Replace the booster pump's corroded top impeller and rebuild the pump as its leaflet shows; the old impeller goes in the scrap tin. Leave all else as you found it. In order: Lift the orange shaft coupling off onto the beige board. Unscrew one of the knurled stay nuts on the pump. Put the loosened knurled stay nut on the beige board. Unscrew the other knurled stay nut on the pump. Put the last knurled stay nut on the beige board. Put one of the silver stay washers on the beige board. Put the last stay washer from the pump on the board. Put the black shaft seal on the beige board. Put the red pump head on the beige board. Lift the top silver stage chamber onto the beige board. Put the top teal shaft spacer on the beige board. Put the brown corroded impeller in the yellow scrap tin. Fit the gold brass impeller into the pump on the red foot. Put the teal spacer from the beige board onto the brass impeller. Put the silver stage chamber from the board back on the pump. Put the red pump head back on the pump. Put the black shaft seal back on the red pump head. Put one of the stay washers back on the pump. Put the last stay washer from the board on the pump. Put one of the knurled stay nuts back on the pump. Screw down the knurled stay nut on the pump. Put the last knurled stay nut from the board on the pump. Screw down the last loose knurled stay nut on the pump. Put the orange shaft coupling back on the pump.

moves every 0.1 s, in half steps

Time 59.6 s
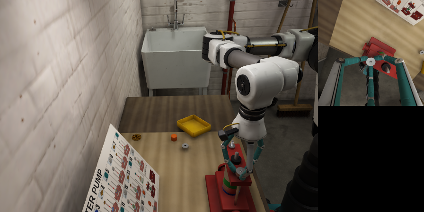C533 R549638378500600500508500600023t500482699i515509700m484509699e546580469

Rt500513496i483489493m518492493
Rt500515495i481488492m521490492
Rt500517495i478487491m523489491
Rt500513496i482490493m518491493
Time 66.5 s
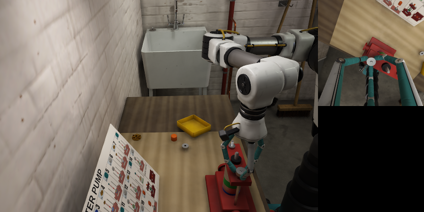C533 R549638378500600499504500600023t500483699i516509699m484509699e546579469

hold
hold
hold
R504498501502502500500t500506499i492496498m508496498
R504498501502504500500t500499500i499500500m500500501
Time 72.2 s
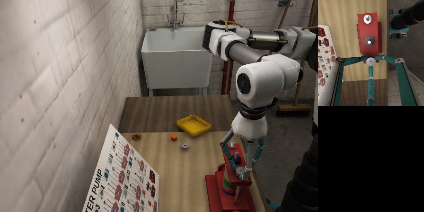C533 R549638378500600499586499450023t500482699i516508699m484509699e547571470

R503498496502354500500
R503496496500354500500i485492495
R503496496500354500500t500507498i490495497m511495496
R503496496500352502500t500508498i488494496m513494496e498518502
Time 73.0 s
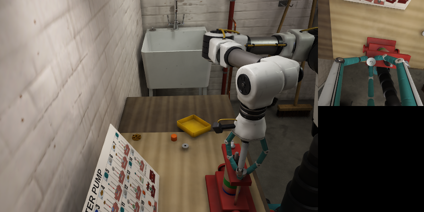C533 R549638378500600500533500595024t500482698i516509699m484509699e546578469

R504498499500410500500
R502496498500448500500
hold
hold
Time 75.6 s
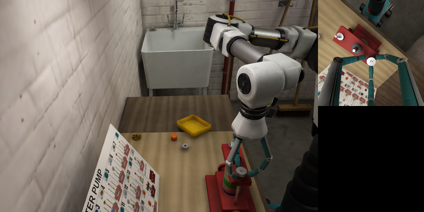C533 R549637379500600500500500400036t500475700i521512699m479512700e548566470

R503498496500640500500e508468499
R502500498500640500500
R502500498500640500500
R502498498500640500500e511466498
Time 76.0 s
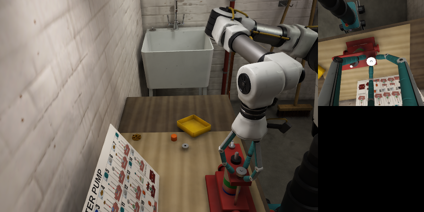C533 R549637378500600500432500427036t500475700i521512699m479512700e549560470

R502498498500640500500
R502498498500636500500e514460500
R502498498500616500500
R502498498500588500500
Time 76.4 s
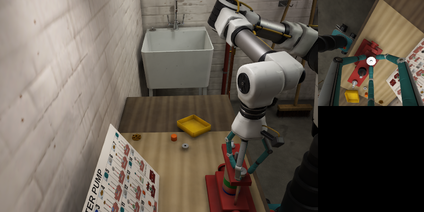C533 R549637379500600500400500506036t500475700i521512699m479512700e552553469

R502498498500552500500
hold
hold
hold
hold
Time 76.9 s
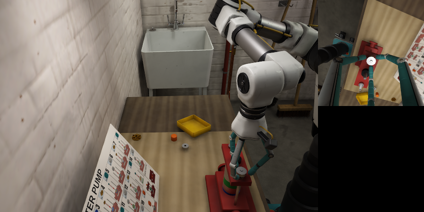C533 R549637379500600500403500522036t500475700i521512699m479512700e552552469

R503498496500496500500t500505500i496498500m504497500
R503500496500494500500
R503500496500490500500t500505500i496497500m504497500
R501500496500484500500t500505500i500499500m505497500
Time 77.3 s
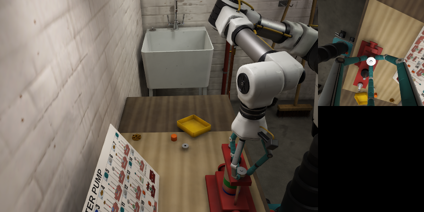C533 R549637378500600500402500518027t500481700i518511700m483510700e552552469

R502498498500468500500t500501500
R502498498500448502500t500503499i495497498m505498498
R500498498500414502500t500508497i489494497m511495496e491522503
R501498496500382500500t500510496i488494496m512495495
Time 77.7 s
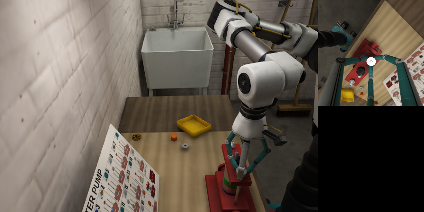C533 R549637378500600500402500481024t500482699i516509699m484508700e551555470

R501498496500362500500t500509497i490494497
R500498498500356500500m513495495e488538502
R500498498500354500500t500510497i489493496m516494495
R501498496500354500500t500512496i487493495m516493494
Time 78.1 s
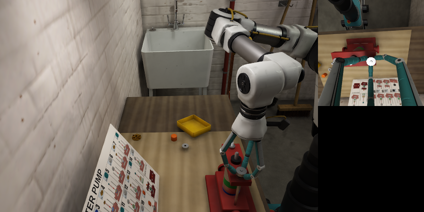C533 R549637378500600500452500412024t500482699i516509699m484508699e549561470

R501498496500354500500i486492495m517492494e492532501
R503496496500354500500
R503498496500354502500
R503498496500354502500
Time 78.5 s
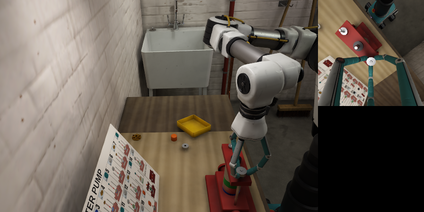C533 R549637378500600500537500407023t500482699i516508699m484508699e548567470

R503498496500354500500e494528499
R503496496500354500500
R503496496500354500500
R503496496500354502500e497524495
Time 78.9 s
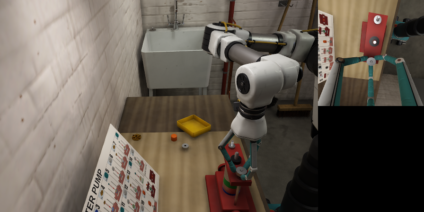C533 R549637378501600500595499470023t500482699i516509699m484508699e547572470

R505498497500354502500
R505498497500354502500e499518496
R503498496500354500500
R502496498500354500500
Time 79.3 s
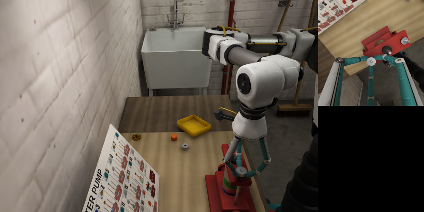C533 R549637378500600500583500555023t500482699i516509699m484508699e546576469

R502496498500354500500e498516498
R502494498500358502500
R502494498500380502500
R502494498500410500500
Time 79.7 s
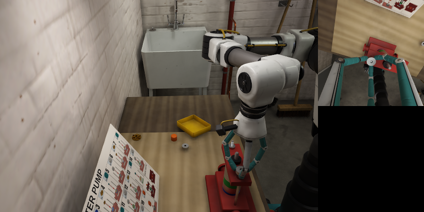C533 R549637378500600500525500597023t500483698i517508699m484509699e546579469

R502496498500448500500t500511497i485493495m516490494
hold
hold
hold
hold
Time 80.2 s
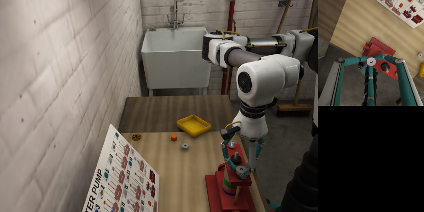C533 R549636378500600500502500600023t500483698i516509699m484509699e546580469

R502484498t500510498i486494496m515492495
R502468498t500509498i487495496m513492495
R502452502t500508498i488495496m513493495
R502444512502504500500m512493496e504458511
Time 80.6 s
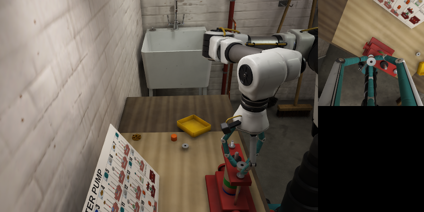C533 R549631379500600500502500600024t500483699i516509699m484509699e546577469

R500444540502510500500t500507498i489494497e506434541
R497448570500516500500e505436574
R496466601500522500500i490495497m512494496e504462604
R493480618500526500500e504488616
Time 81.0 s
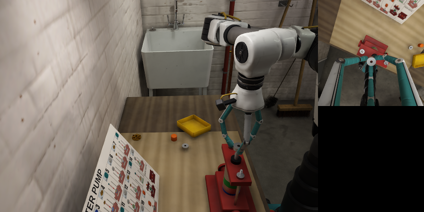C533 R548623391500600500513500599024t500483699i516509700m484509699e547568479

R494498627500530498500e507506625
R494508627500532498500e514512628
R494522625500534498500t500506498
R493530622502536500500
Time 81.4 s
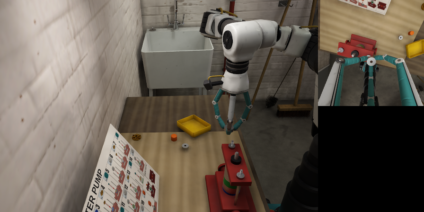C533 R547625411500600499529501596024t500482699i516509700m484509699e549569502

R493540620502538500500
R494546616502540500500
R496554613502540498500e547534615
R495562609502538498500e552538609
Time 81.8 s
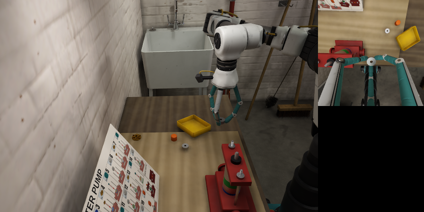C533 R545633433500600499551501586024t500482699i516509699m484509699e556575523

R496572603502538500500e555542600
R497582595502538500500
R496590587502536500500
R498596577500534500500
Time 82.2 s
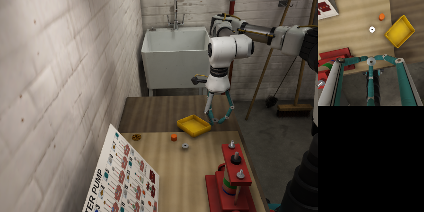C533 R544649453500600500571500570024t500482699i516509699m484509699e565583539

R498606564500532500500
R498612552502528500500
R498618536502524500500
R499618522502520500500
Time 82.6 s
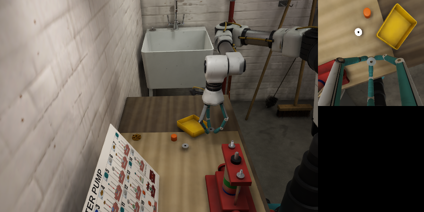C533 R543670462501600500582499557024t500482699i516509699m484509699e573595548

R502606511500514502500
R502588502
R502562498
R503540496
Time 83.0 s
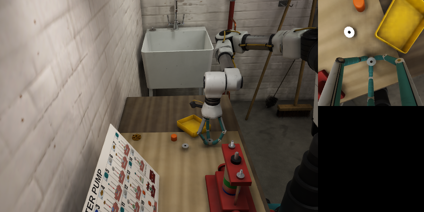C533 R543684463500600500585500553024t500482699i516509699m484509699e575604548

R503518496
R502506498
hold
hold
Rt500503499i495498498m506497498
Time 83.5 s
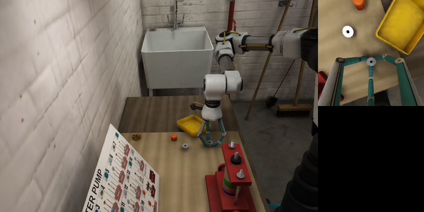C533 R543687463500600500585500553024t500482699i516509699m484509699e575606548

Rt500501500i500500501m501500500
Rt500499500i501501500m499501500
Rt500498500i501501500m499501500
R500490498t500498500i502501500m498501500
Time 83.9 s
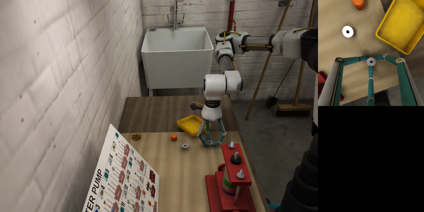C533 R543687463500600500585500553028t500480699i518510700m482510700e576606548

R500478498t500497500i502501500m498501500
R501454496t500497500i503502500m497502500
R503430496500504500500t500497500
R504404488500512500500
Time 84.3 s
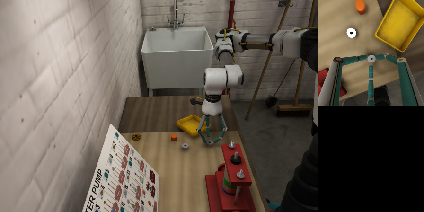C533 R543678463500600500585500552035t500477699i521512700m479512700e575603549

R505388479500522500500
R506380462502532498500
R508380449502538498500
R510386435500544498500
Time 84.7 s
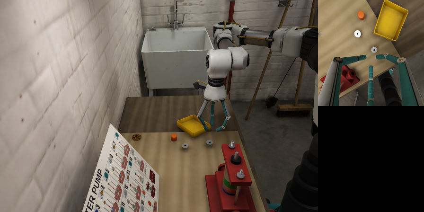C533 R544658456500600500594500534036t500476699i521512700m479512700e570593545

R512392425500548500500
R513400417500552500500
R512404411500554500500e451434425
R513412403500554498500e453432416
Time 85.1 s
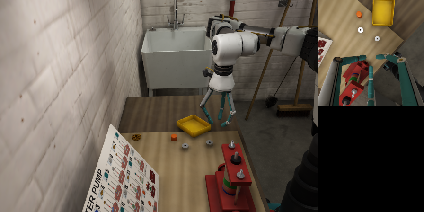C533 R546640442500600500600500503036t500476699i521512700m479512700e561583533

R514418397500554498500e457430412
R517426391500550500500
R517436389500548500500
R517456389500540500500
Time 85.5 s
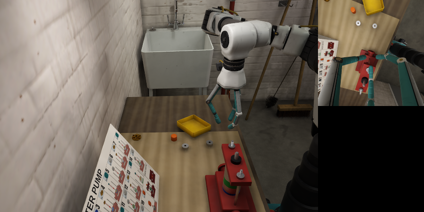C533 R549628423500600500596500473036t500476699i521512700m479512700e553570515

R514478397500534500500
R512510421500526500500
R508538447498518500500
R506562475498510500500
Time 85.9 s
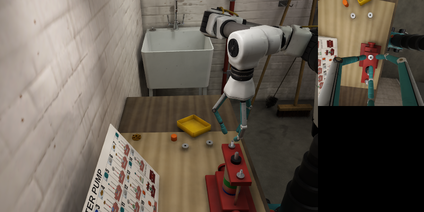C533 R550630410500600501591500459036t500476699i521512700m479512700e549568501

R502570490
R502560498
R502542498
R502522498
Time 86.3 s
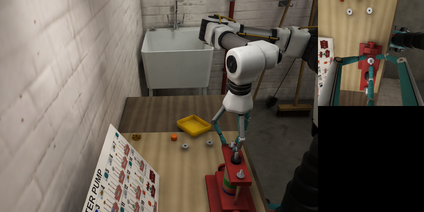C533 R550641410500600500591500458036t500476699i521512700m479512700e548574501

hold
hold
Rt500502500i497499500m502499500
Rt500504500i495497500m504498500
hold
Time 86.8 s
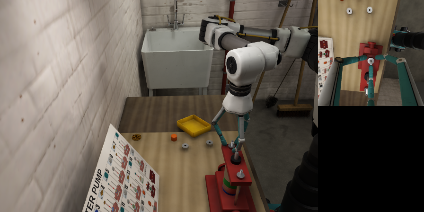C533 R550641409500600500591500458030t500479699i518510699m481511699e548575501

Rt500504500i496497500m504498500
Rt500504500i496498500m504498500
Rt500504500i496498500m504498500
Rt500504500i496498500m504498500
Rt500504500i496498500m504498500
